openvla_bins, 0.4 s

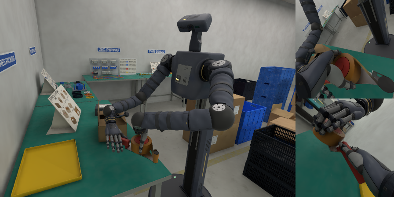R -171 269 903, 3 100 2, 38 1 -92, 38, tips 77 90 77, 25 135 106, 4 150 106, -17 142 101, -39 120 89. L -31 238 867, -14 92 37, -14 35 -93, 96, tips 18 6 124, 21 -111 119, 4 -110 123, -14 -107 121, -29 -106 100. Base. Camera 625, 5 -95 -30

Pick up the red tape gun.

128 128 128 128 128 128 0 105 104 147 124 65 88 129 44 94 134 46 94 142 60 106 128 128 128 128 128 128 226 127 128 128 128 127 128 128 128 128 129 134 130 128 128 128 128 128 128
